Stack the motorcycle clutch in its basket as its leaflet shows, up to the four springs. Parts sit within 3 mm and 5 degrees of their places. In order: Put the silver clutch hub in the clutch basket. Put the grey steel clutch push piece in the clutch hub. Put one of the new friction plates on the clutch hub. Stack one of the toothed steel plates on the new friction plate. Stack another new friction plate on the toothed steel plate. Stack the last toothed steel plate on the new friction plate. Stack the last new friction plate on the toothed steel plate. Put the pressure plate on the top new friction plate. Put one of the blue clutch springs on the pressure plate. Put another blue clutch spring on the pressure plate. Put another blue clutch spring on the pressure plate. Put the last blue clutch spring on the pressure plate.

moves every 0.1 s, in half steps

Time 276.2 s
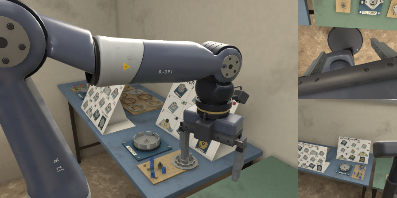C522 R532586362500600500577500436110e456511329

hold
R500494500
R500482500e500482500
R500468500e500464500
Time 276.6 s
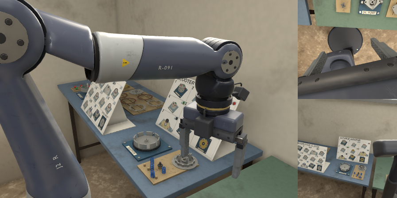C522 R531583362500600500577500436110e456510329

R502454499e500456500
R502448499e499458498
R500448500e499458498
R500456500e500458500
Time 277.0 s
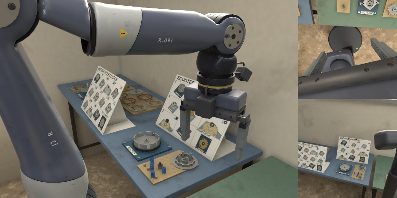C522 R532571362500600501577500436110e456498329

R500460500e500458500
R500462500e500458500
R500464500e500458500
R502472499e503460500
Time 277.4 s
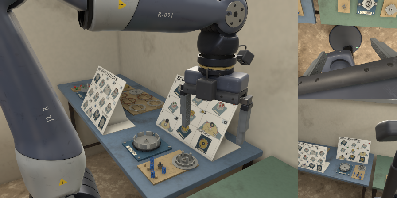C522 R532564362500600501577500436110e456491329

Re501478502
R500498500
hold
hold
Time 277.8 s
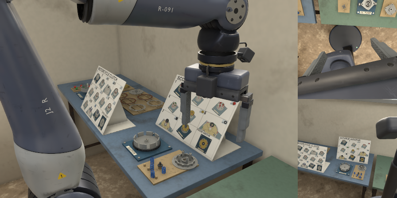C522 R531564362500600500577500436110e456488329

hold
hold
B501503499
B503507498
B505512497
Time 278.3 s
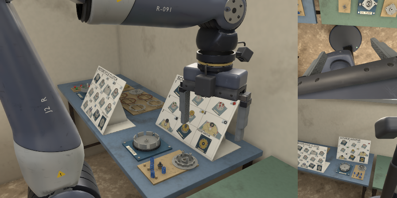C522 R531564363500600501577500436110e455488330

B507517496
B509522495
B511527494
B513532492
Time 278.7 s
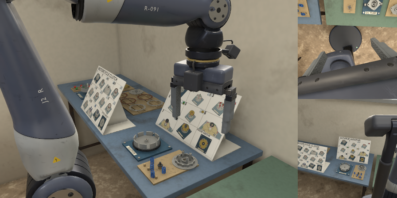C522 R526564372500600501576500435110e451488339

B515536491
B517540490
B518544489
B519548488
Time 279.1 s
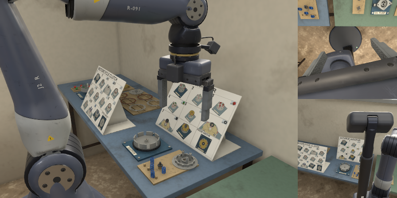C522 R519564387500600501573500432110e443488356

B521552487
B523555486
B524557486
B525559486
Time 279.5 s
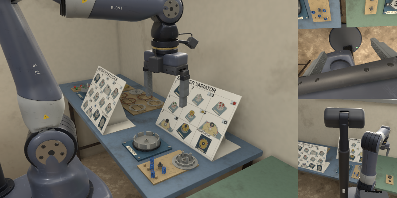C522 R509564408500600501571500429110e432488379

B526563485
B527564484
B528566483
B528567483
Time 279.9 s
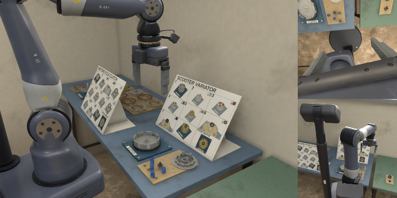C522 R500564433500600501567500426110e421488407

B528567483
B529568483
B529569483
B528568484
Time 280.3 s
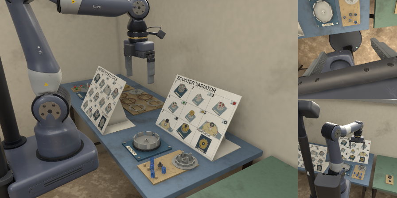C522 R491564459500600501563500422110e411488437

B528567484
B528566484
B528565483
B527563484
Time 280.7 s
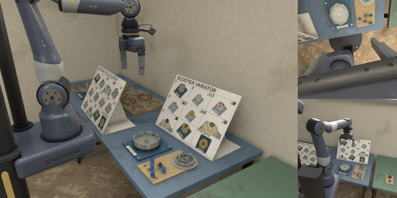C522 R483564485500600500559500419110e403488467

B525560485
B524559486
B523556486
B522552487
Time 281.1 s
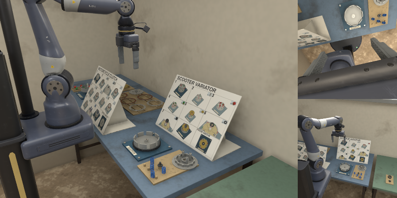C522 R478564507500600500556500417110e397488494

B520548488
B518544489
B517541490
B515536491
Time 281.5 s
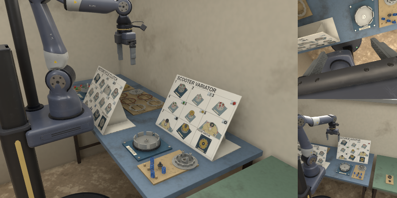C522 R475564525500600500553500415110e393488515

B513532492
B511527493
B509523494
B507518496
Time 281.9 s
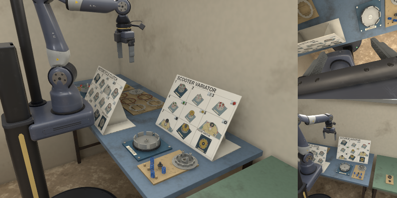C522 R473564535500600500551500414110e391488528

B505513497
B503508498
hold
hold
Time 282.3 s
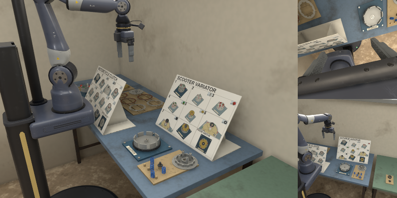C522 R472564538500600500551500414110e390488532

R502502497500500500468
R508508491500502500500
R517516480
R530530464500504500500
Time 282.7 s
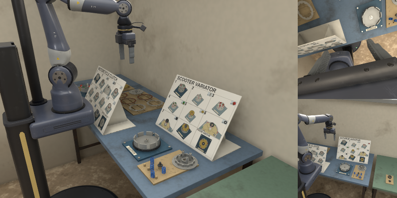C522 R475566534500600500550500413088e392488532

R542544453500508500500
R551552444500508500500
R557556439500508500500
R557558434500510500500
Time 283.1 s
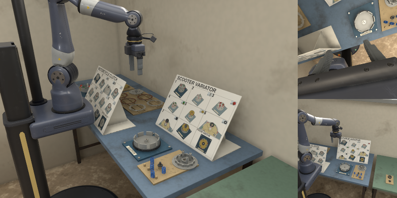C522 R486578522500600501544501410078e407488532

R558560432498510499500
R559560435498508499500
R559560435498508499500
R557558434498510499500
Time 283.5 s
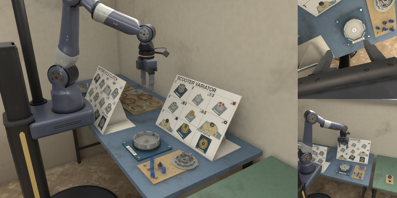C522 R499591508499600501538501407078e425492526

R556556436498510499500
R558558437498510499500
R558558437498510499500
R559560435501508498500
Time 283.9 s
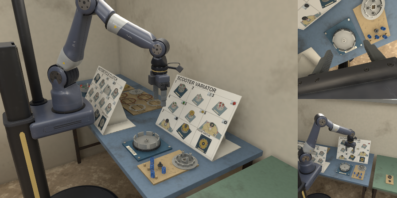C522 R512604494499600500531501405078e442501518

R556558436501508498500
R557558434498510499500
R558558437498510499500
R558560437498510499500
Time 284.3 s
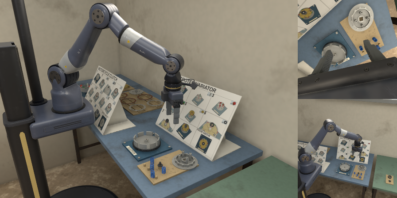C522 R525617480499600501524501403078e457513508

R554562439498508499500
R548566447498508499500
R540572456499506497500
R527572470499504497500
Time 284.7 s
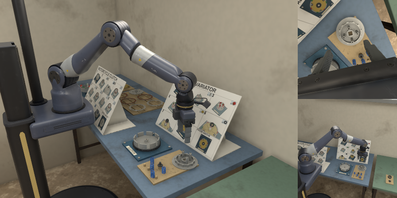C522 R535632468500600501519501402078e468530500

R516568481
R509552493
R503534499
R500518500
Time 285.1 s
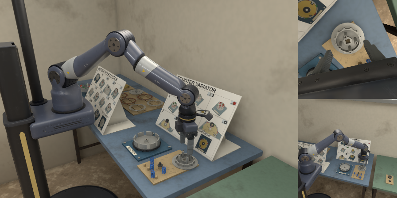C522 R537643467500600500519500402078e472539497

R499508502500502500500
R499502502
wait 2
R497498501
hold
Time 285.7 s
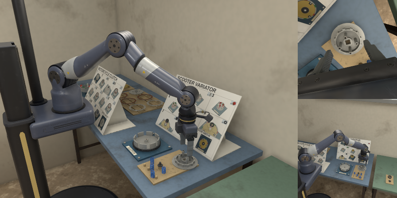C522 R537644467500600500518500402078e473539497

hold
hold
hold
R496496502
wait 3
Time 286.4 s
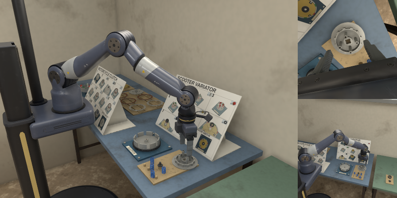C522 R536643467500600500518500402078e472539497

R498510499
R498522499
R498532499
R497536501
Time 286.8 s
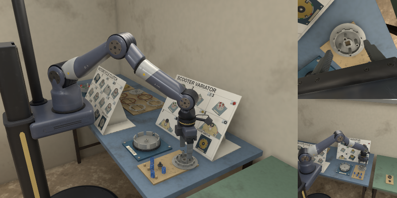C522 R536648467500600500518500402078e473542497

R497530501
R497522501
R498510499
R497504501
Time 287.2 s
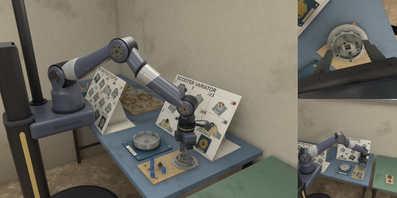C522 R536653466500600500518500402078e475545496

hold
hold
R500498500500498500470
hold
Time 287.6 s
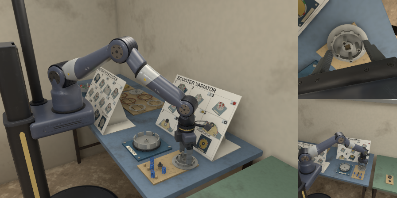C522 R536653466500600500518500402074e475545496

hold
hold
hold
hold
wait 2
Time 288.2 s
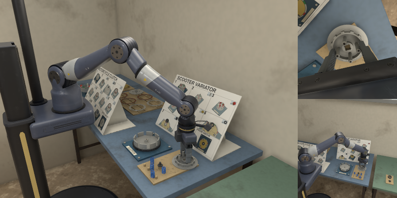C522 R536653466500600500518500402057e475545496

R497484501
R496464502
R494440506500502500500
R487428511500504500500
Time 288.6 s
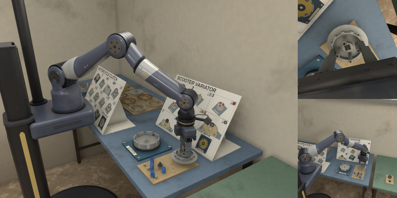C522 R535644467500600500517500402057e473540497

R465440528500510500500
R442462547500518500500
R425476560500522500500
R416484567500524500500
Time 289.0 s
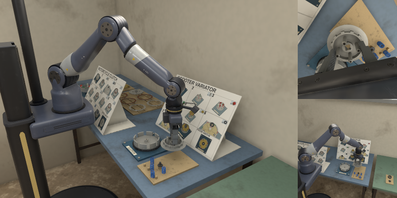C522 R520637479500600500501500400057e463521504

R414486570500524500500
R413486572500526500500
R415486569500526500500
R420490564500524500500
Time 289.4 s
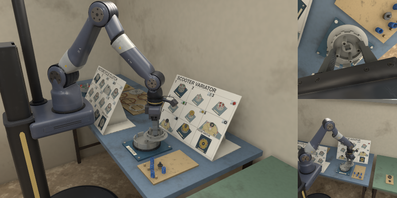C522 R504635493501600499484500401057e456512511

R434502554502520501500
R451516541502514501500
R470522524
R487520511500502500500
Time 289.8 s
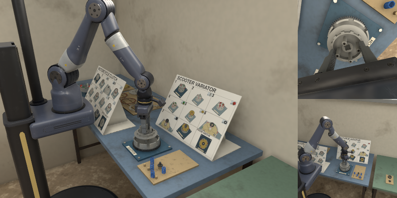C522 R495639500501600500476500403057e453508514

R496516502
R500510500
R500504500
hold
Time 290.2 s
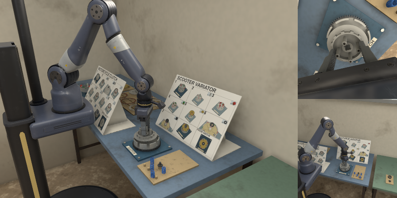C522 R495641500500600500476500403057e454509514

hold
R498500499
hold
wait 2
R502498497499502502500
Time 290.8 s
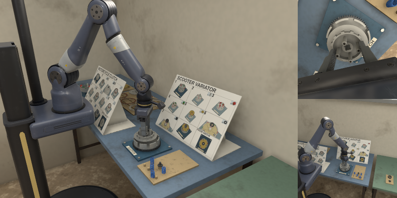C522 R495641500500600500475500403057e454510514

R506500494501502503500
R506502494
hold
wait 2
R498500499
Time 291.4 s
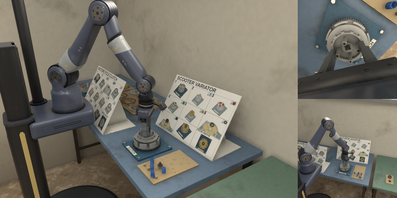C522 R496641499499600500475500403057e455511513

R498506499501500498500
R498510499
R498510499
R500508500
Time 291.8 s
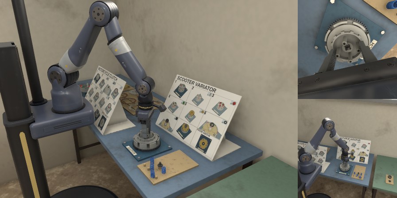C522 R496644499500600501475501403057e457512512

R500508500
R500508500
R498510499
R497510501
